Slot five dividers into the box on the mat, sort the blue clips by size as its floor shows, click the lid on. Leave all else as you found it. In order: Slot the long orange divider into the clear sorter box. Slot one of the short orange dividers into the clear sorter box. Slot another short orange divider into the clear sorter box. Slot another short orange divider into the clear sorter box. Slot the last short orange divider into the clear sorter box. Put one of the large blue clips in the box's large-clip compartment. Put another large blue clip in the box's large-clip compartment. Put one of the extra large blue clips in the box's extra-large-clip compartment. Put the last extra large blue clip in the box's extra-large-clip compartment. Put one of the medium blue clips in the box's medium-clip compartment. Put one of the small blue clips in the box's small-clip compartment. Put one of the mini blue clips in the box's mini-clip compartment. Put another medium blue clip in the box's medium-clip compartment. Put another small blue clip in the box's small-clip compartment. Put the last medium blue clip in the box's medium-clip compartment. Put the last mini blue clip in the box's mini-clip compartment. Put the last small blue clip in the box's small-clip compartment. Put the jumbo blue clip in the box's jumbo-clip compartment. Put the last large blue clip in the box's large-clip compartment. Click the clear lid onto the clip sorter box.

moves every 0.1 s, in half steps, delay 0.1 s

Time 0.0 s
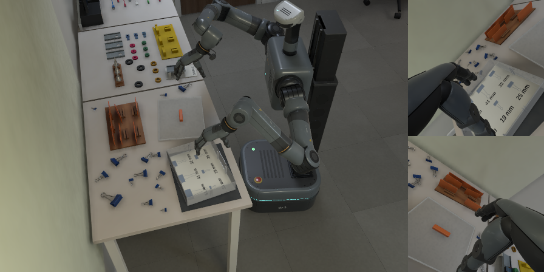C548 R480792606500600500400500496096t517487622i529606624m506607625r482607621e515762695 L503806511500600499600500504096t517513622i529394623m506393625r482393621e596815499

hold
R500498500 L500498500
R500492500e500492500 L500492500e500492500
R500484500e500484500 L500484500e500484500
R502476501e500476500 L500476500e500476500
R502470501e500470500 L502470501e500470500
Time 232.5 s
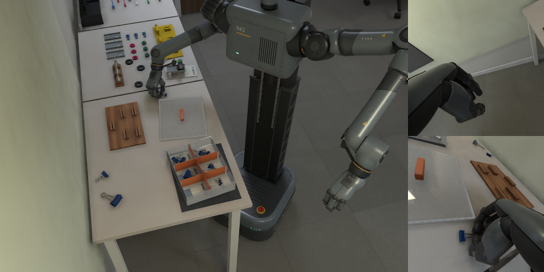C548 R437847633519598493447504415000t518535607i525554609m506544575r487540567e516758661 L604782428500600500574500568015t517469623i525437625m506437625r487459567e656683507

Rt500504499i500497499m500500497r500500497
Rm500500497r500500497
hold
Rm500500497r500500497
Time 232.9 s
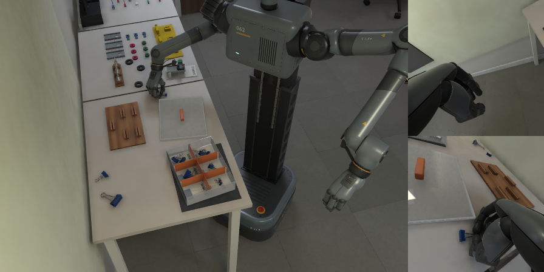C548 R437847633519598493447505415000t518535607i525554608m506544570r487540562e516758661 L604782428500600500574500568015t517469623i525437625m506437625r487459567e656683507

hold
R503504503m500500497r500501497
R501494503
R501482503
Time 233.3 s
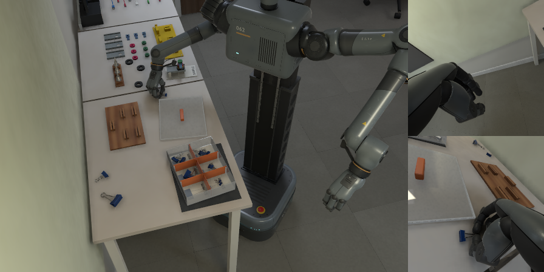C548 R437847633520598493447505415000t517535607i525554609m506544567r487541559e516758661 L604782428500600500574500568015t517469623i525437625m506437625r487459567e656683507

R500460500m500501498r500501499
R501446498t501502500i500498499m500501500r500501501
R504436491m500500501
R512434479m500499502r500500502
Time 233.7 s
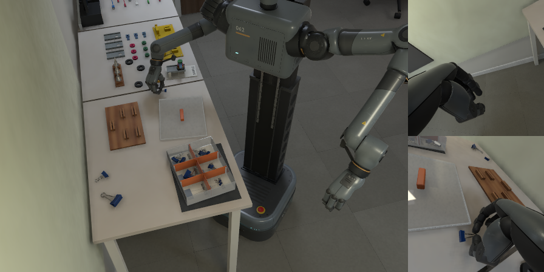C548 R437836632520598494447505415000t518536607i525553609m506545566r487542559e519753664 L604782429500600500574500568015t517469623i525437625m506437625r487459567e656683507

R527448451501500503500t500502499i500497499m500499502e548496491
R541466424e559514472
R550482404500500504500e554506478
R554492395502500505500t501503499i500497498
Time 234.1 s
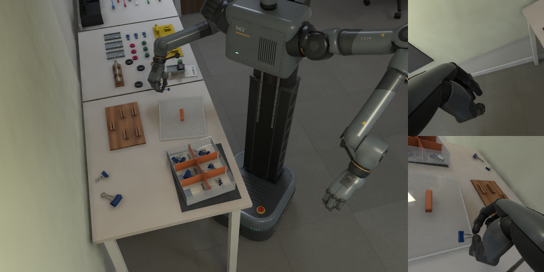C548 R444828621518598494447505415000t517536608i524553609m506544568r487542560e527753662 L603782429500600500574500568015t517469623i525437625m506437625r487459567e656683507

R559498390502502505500m500500499
R557500390502502505500e540504474
R557502390500500504500t500504498i500497498r500500499e516492498
R557502390500500504500i500496498m500501499e498490510
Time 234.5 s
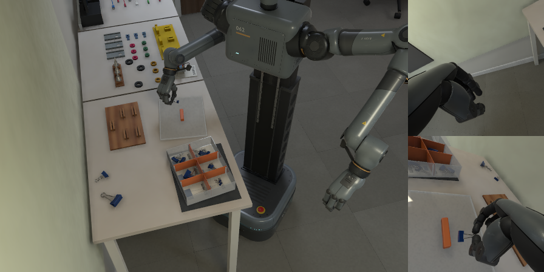C548 R457828597514599496446504416000t518536608i524553609m506544567r487542560e537754657 L604782428500600500574500568015t517469623i525437625m506437625r487459567e656683507

R558500392501500507500m500501498r500500498e493498506
R559500390501500507500i500497498e491512496
R559500390500500504500e487524485
R559500390500500504500i500496498e481532478
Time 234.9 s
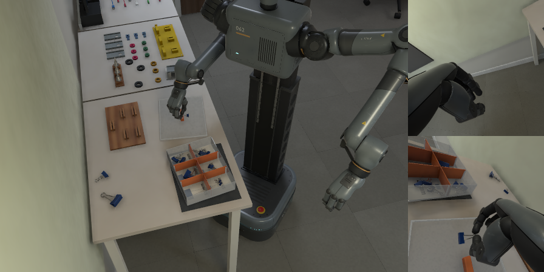C548 R471828570510599497445502416000t517536608i524553609m506545565r487542558e536756657 L604782429500600500573500568015t517469623i525437625m506437625r487459567e656683507

R559500390502500505500e473540472
R559500390502500505500e462546467
R557500390499502506500e451552462
R557500390499502506500e437556454
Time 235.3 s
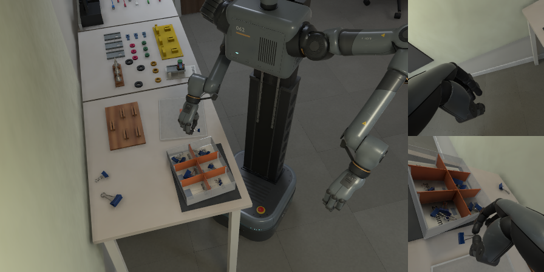C548 R484828547506600498445501417000t517536608i524553609m506545565r487542558e528766649 L604782429500600500573500568015t517469623i525437625m506437625r487459567e656683507

R559500390500500504500e430558442
R558498392502500505500e435554426
R553498399502502505500e438550419
R548498410e437540421
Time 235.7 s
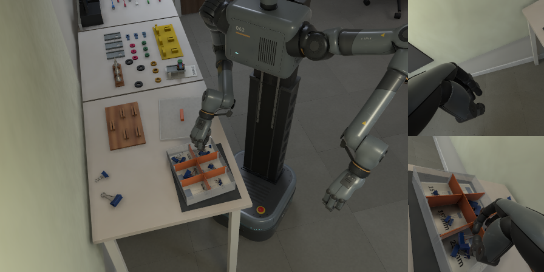C548 R496828524501600500444500417000t517536608i524553609m506545565r487542558e514777634 L604782429500600500574500568015t517469623i525437625m506437625r487459567e656683507

R534500434499500502500e449526437
R521500459499500502500e477514459
R510500483
Rt501503499i500498499
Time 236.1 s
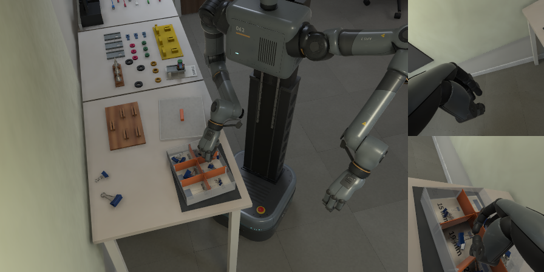C548 R502828514500600500444500417000t517536608i524553609m506545565r487542558e508781624 L604782428500600500574500568015t517469623i525437625m506437625r487459567e656683507

Rm500499502r500500501
Rr500500502
Rm500499502
R500500500m500500502
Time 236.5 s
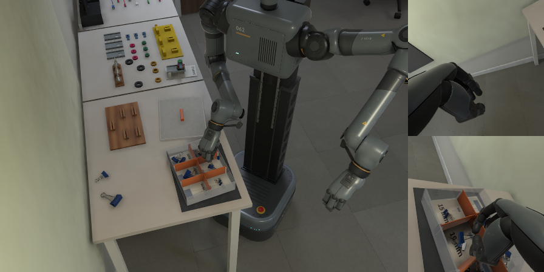C548 R502828514500600500444500417000t517536608i524553609m506544567r487542560e508781624 L604782429500600500574500568015t517469623i525437625m506437625r487459567e656683507

R500510500
R501526498
R501542498
R500552500
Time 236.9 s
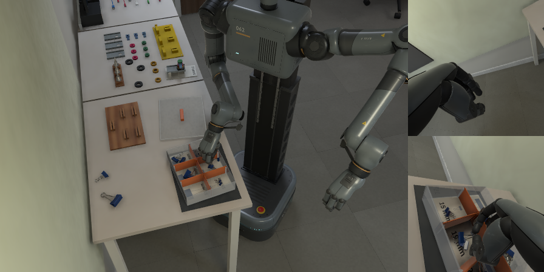C548 R502831514500600500444500417000t517536608i524553609m506544569r487542560e508781624 L604782429500600500574500568015t517469623i525437625m506437625r487459567e656683507

R500548500
R500536500
R499522502501500498500
hold
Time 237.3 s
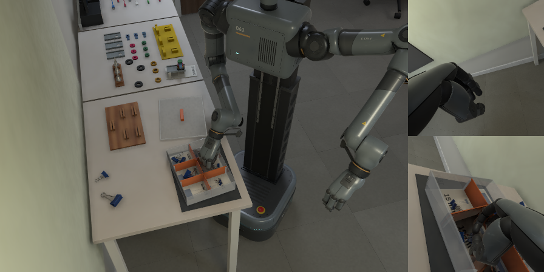C548 R502841514500600500444500417000t517536608i524553609m506544569r487542560e508782623 L604782428500600500574500568015t517469623i525437625m506437625r487459567e656683507

R500502500500500500500
hold
Rr500499501
Rt501501499i500499499m500500501r500499502
Rt500498499i500504499m500500503r500499504
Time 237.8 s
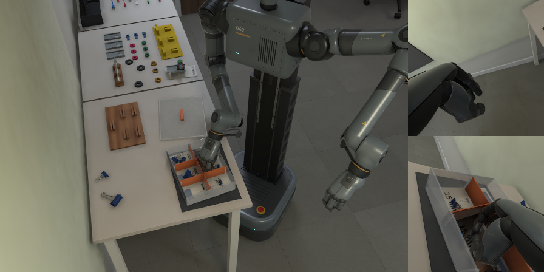C548 R502841514500600500444500417000t517536608i524553609m506544569r487541561e508782623 L604782429500600500574500568015t517469623i525437625m506437625r487459567e656683507

Rt500494501i501509500m500500505r500499505
Rt500493501i501510500m500500505r500500505
Rt500495500r500500503
hold
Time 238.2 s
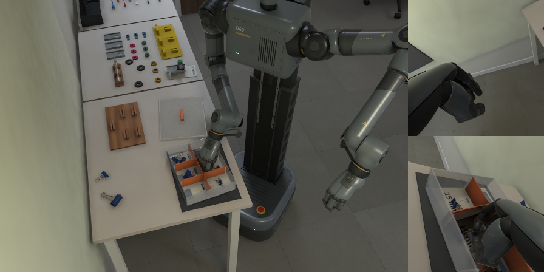C548 R502841514500600500444500417005t517531608i525561609m506544574r487540566e508782623 L604782429500600500574500568015t517469623i525437625m506437625r487459567e656683507

hold
hold
R500492500
R500482500
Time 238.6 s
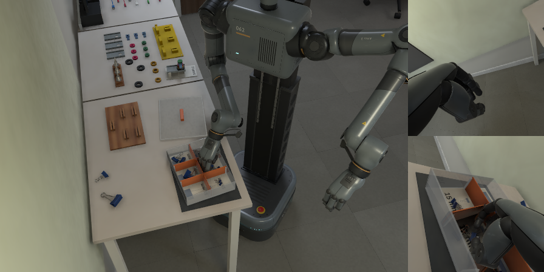C548 R502841514500600500444500417007t517530607i525563609m506544575r487540567e508782623 L604782429500600500574500568015t517469623i525437625m506437625r487459567e656683507

R500468500
R500456500
R500448500
R500446500e497500501
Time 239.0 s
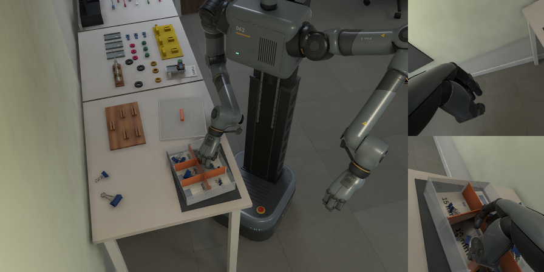C548 R502833514500600500444500417007t517530607i525563609m506544575r487540567e509781624 L604782429500600500574500568015t517469623i525437625m506437625r487459567e656683507

R498452499e489500500
R498462499e484500497
R500478500e486500498
R500492500
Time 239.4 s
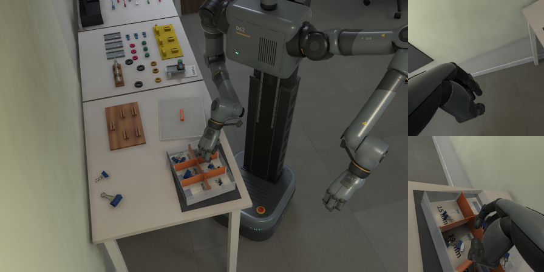C548 R502824514500600500444500417007t517530607i525563609m506544575r487540567e506781623 L604782429500600500574500568015t517469623i525437625m506437625r487459567e656683507

hold
hold
hold
R500498500 L500502500
Re501510498 L500510500e502512501
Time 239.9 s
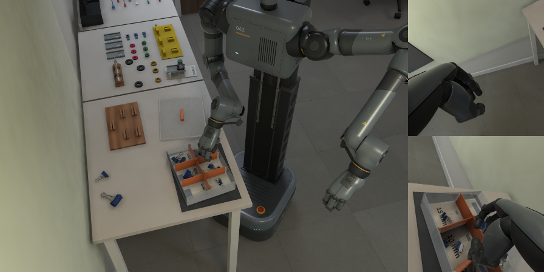C548 R502824514500600500444500417007t517530607i525563609m506544575r487540567e506781623 L604782429500600500574500568015t517469623i525437625m506437625r487459567e656683507

R500498500e501520498 L500518500e501520503
Re502530496 L500524500e501526503
Re502534495 L500530500e501532503
Re502538495 L500534500e500536500
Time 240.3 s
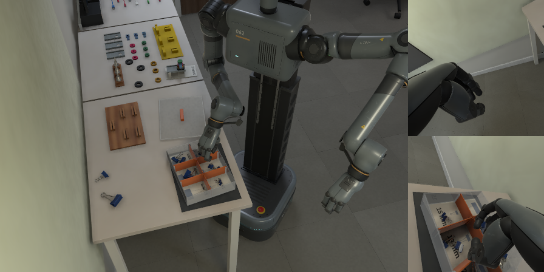C548 R502823514500600500444500417007t517530607i525563609m506544575r487540567e506787623 L604788428500600500573500568015t517469623i525437625m506437625r487459567e656689507

Re503538493 L500536500e500536500
Re503536493 L500534500e500534500
R500500500e501532492 L498528499e500530500
Re501526494 L499524502e499524502
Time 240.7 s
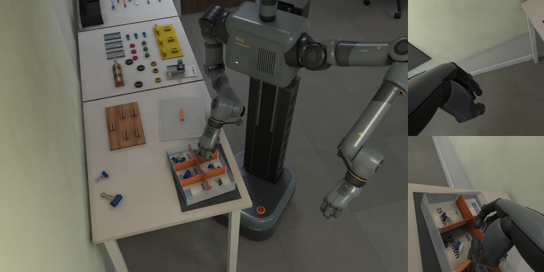C548 R502823514500600500444500417007t517530607i525563609m506544575r487540567e507793622 L604794428500600500573500568015t517469623i525437625m506437625r487459567e656694507

R498502499 L499516502e501514503
L500506500
hold
hold
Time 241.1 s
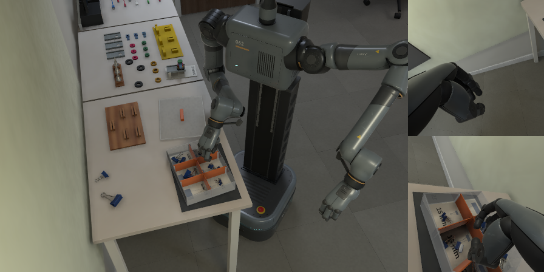C548 R502823513500600500444500417007t517530607i525563609m506544575r487540567e507797621 L604797428500600500573500568015t517469623i525437625m506437625r487459567e656698507

hold
R482502496500502500500t500497500i500503500e478502495
R461504489t500493500i501507500e467502490
R433506478500502500500e466502482
R412508471e465502475
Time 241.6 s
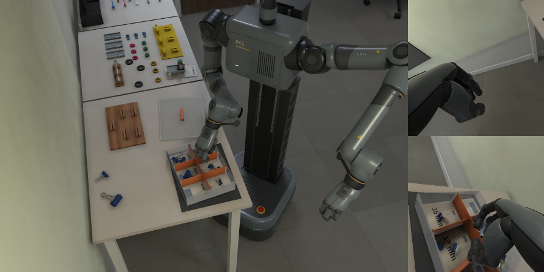C548 R496824512500600500443500418014t517525607i526567609m506544575r487540567e502797618 L604797429500600500573500568015t517469623i525437625m506437625r487459567e656698507

R396508468500504500500e459502468
R389508465e455498464
R385510463500504500500e451496462
R385510463500504500500e450494460
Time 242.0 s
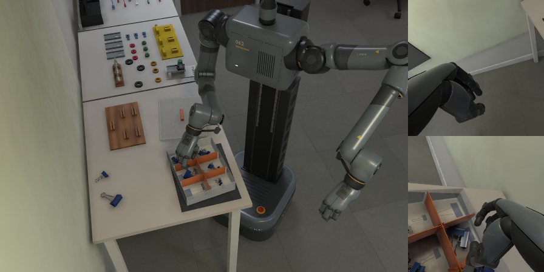C548 R474826504500600500441501419018t517523607i526570609m506544575r487540567e492797610 L604797428500600500573500568015t517469623i525437625m506437625r487459567e656698507

R385510463497504501500e450490460
R387510464499504502500
R386510466499504502500
R385508463499504502500
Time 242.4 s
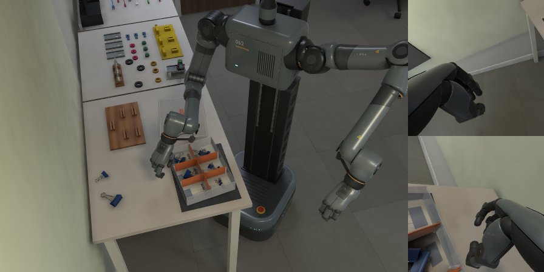C548 R449828496500600500439501421018t517523607i526570609m506544575r487540567e481794601 L604797428500600500573500568015t517469623i525437625m506437625r487459567e656698507

R385510463500504500500
R387510464500504500500
R387510464497504501500
R389510465
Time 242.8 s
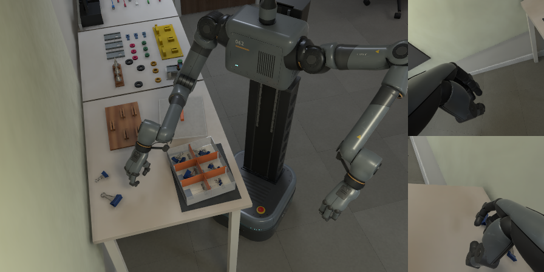C548 R427830488501600501437501422018t517523607i526570609m506544575r487540567e473790591 L604797428500600500573500568015t517469623i525437625m506437625r487459567e656698507

R394510467499504502500
R407508469
R431506478
R456504486
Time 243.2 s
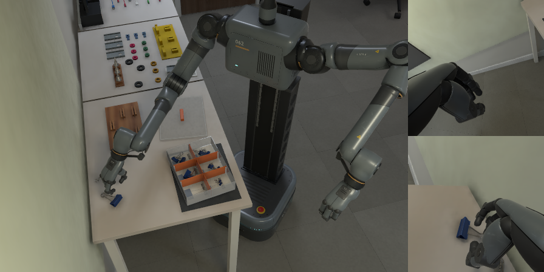C548 R402832480501600500435501424018t517523607i526570609m506544575r487540567e463778575 L604797428500600500573500568015t517469623i525437625m506437625r487459567e656698507

R478504495
R494500499499502502500
hold
hold
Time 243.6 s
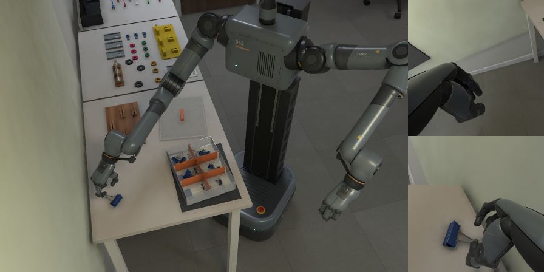C548 R398832479501600499434500425018t517523607i526570609m506544575r487540567e462776573 L604797429500600500573500568015t517469623i525437625m506437625r487459567e656698507

R500512496507498510500
R499526493511498518500
R498538490513498524500
R497546492515500524500
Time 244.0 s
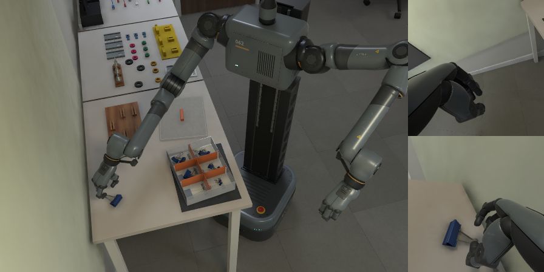C548 R397836478492600505435498424018t517523607i526570609m506544575r487540567e464776569 L604797428500600500573500568015t517469623i525437625m506437625r487459567e656698507

R500548496510500516500
R501544498
R500534500
R500524500
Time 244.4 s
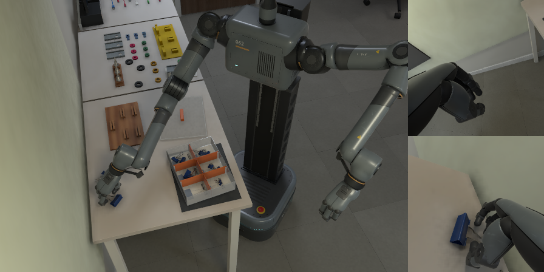C548 R397845477483598511435497424018t517523607i526570609m506544575r487540567e467774563 L604797428500600500573500568015t517469623i525437625m506437625r487459567e656698507

R502514501
R503512503500500500500
R501512503t500499501i500501502
Ri500502502
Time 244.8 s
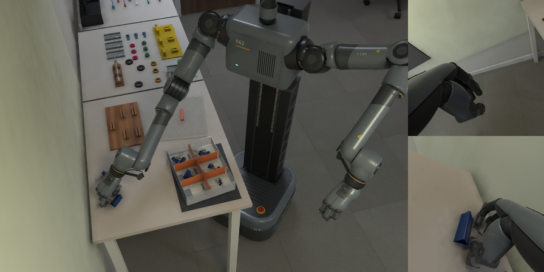C548 R396846477482598510435496424017t517523607i526569608m506544575r487540567e467773562 L604797429500600500574500568015t517469623i525437625m506437625r487459567e656698507

hold
Rt501502501i500499502
Rt501504501i500496501
hold
Rt500504501i499496501
Ri499496501
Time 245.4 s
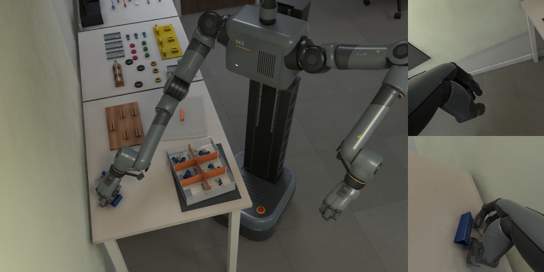C548 R397846477482598510435495424013t517525607i526566608m506544575r487540567e467773562 L604797429500600500573500568015t517469623i525437625m506437625r487459567e656698507

Ri500496501
Rt501502500i500496500
Rt501503500i500496500
Rt501499500i500500501
Rt501501500i500499500m500500499r500500499
Rt501503499i500497499m500500497r500500497
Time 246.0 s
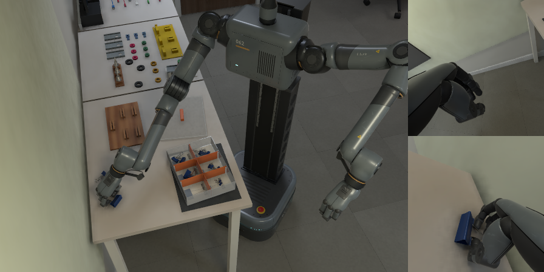C548 R397846477482598510435495424007t517529607i525561608m506544574r487540566e467773562 L604797429500600500573500568015t517469623i525437625m506437625r487459567e656698507

Rt501505499i500496499
R499510506t501504499m500500497r500500497
R500502504t501504499i500495499m500500497r500500497
R500490504m500500497r500500497
R498470504
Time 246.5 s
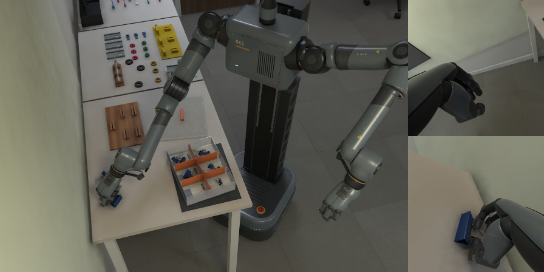C548 R397846477482598510435496424006t517530607i525560608m506544570r487540562e467774563 L604797428500600500573500568015t517469623i525437625m506437625r487459567e656698507

R499450502t501505499i500494498m500500497r500500497
R504438502
R510434502
R534442502501498503500t501506498m500500497r500501498
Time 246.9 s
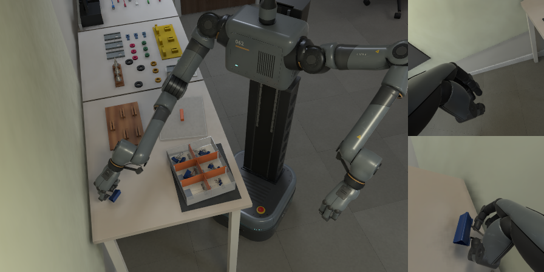C548 R398833477482598510435496424006t517529607i525560609m506544567r487540559e465776569 L604797428500600500573500568015t517469623i525437625m506437625r487459567e656698507

R562452504500496504500e506530545
R587470507501496507500e518536548
R604484508500494509500m500501498r500501499
R616494506500494509500
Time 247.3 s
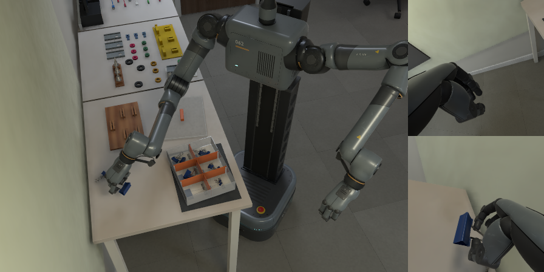C548 R412827479477597510438493422006t516529607i525560609m506544564r487541558e466782577 L603797428500600500573500568015t517469623i525437625m506437625r487459567e656698507

R618498507501494507500
R620502506501494507500
R619502508499494508500
R619502508499494508500
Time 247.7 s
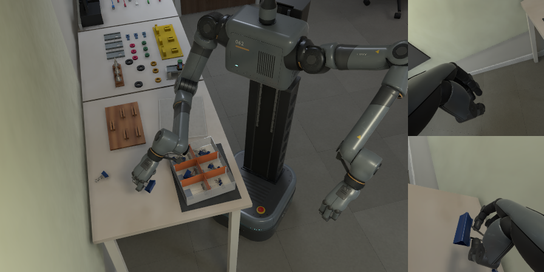C548 R440826481470595508443488419006t516529607i525560609m506545563r487542557e478791586 L604797428500600500573500568015t517469623i525437625m506437625r487459567e656698507

R618502507500494509500
R618500507500494509500e534514511
R616500506499494506500e512506508
R607502507499494506500e510504502
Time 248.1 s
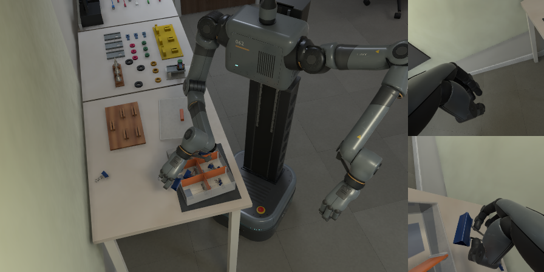C548 R465826483464593506447484417006t516529607i525560609m506545563r487542557e485794589 L604797428500600500573500568015t517469623i525437625m506437625r487459567e656698507

R594500505499496506500e506500496
R571500504500496504500e495496491
R545500503e495498491
R521502503500500500500
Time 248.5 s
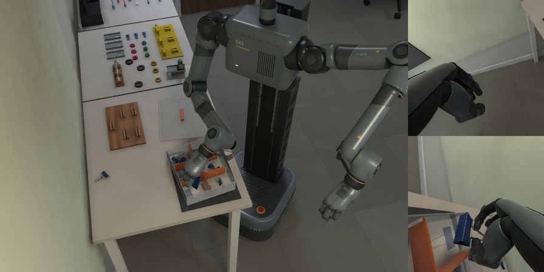C548 R481826484460591504450482415006t516529607i525560609m506545563r487542557e485794588 L604797428500600500573500568015t517469623i525437625m506437625r487459567e656698507

hold
hold
hold
R501504498496498494500
R501512498490496489500
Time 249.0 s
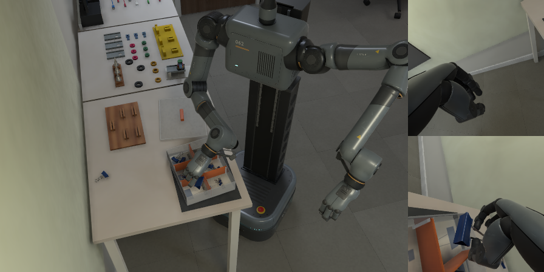C548 R482826484460592504450482415006t516529607i525560609m506545563r487542557e485795589 L604797428500600500573500568015t517469623i525437625m506437625r487459567e656698507

R500526500490496489500
R499538502491498491500
R500550500494498495500
R502558501
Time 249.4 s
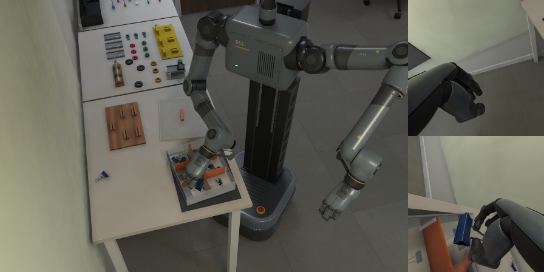C548 R482833483467594496450479416006t516529607i525560609m506545563r487542557e485795593 L604797429500600500573500568015t517469623i525437625m506437625r487459567e656698507

R502550501
R500534500
R500516500
R500504500
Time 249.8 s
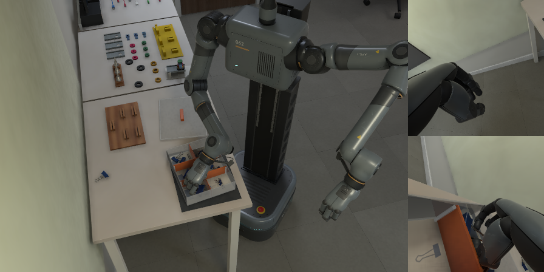C548 R482842483467594496450479416006t516529607i525560609m506545563r487542557e486795593 L604797428500600500573500568015t517469623i525437625m506437625r487459567e656698507

hold
hold
hold
hold
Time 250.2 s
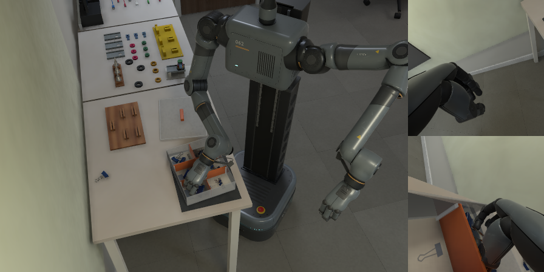C548 R482842483468595496450479416006t516530607i525560609m506545563r487542557e486795593 L604797428500600500573500568015t517469623i525437625m506437625r487459567e656698507

hold
Rt501504499
Rt501501499i500498499
Rt500499500i500501500
